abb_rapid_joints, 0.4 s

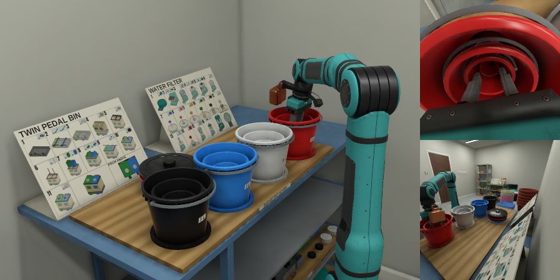R joints 49 -3 105 8 71 -47, 466 -429 120, 17 -1 -99, 7 100 0, 38. Camera -248 1043 722, 56 -74 -37, -80 -59 -4
MoveAbsJ [49.3,-2.9,105.3,7.5,70.7,-47.1], vmax, fine, tool0;
g_MoveTo 37.8;

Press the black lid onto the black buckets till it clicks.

MoveAbsJ [49.4,-3.2,103.7,7.4,72.6,-46.9], vmax, fine, tool0;
